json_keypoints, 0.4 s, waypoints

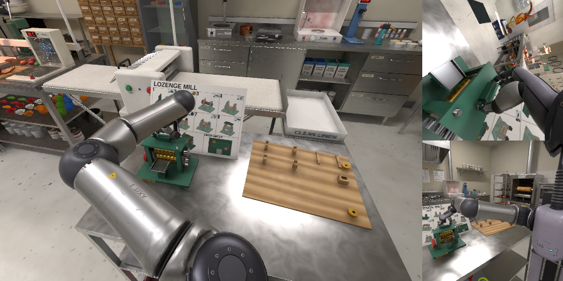R 349 -578 158, 1 -21 -98, 100 -2 1, 35, tips 13 7 105, 13 72 106, 5 38 53, -8 36 47. Base. Head -78 40. Camera 68 -86 602, 16 -75 -64, -98 -21 0
{"arm": {"points": [348.4, -552.0, 275.5, 321.7, -577.0, 158.0, 376.9, -578.4, 158.7], "thumb": [12.7, 7.0, 104.6], "index": [13.1, 71.7, 105.7], "middle": [5.1, 37.8, 52.9], "ring": [-8.2, 35.9, 47.1]}, "base": [0.0, 0.0, 0.000], "head": [-1.360, 0.699]}

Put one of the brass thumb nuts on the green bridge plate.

{"arm": {"points": [348.4, -551.9, 275.6, 317.9, -576.8, 158.0, 380.7, -578.4, 158.8], "thumb": [12.6, 1.1, 104.6], "index": [13.1, 77.5, 105.7], "middle": [5.1, 37.0, 61.1], "ring": [-8.2, 33.9, 54.0]}, "base": [-0.2, 0.0, 0.000]}
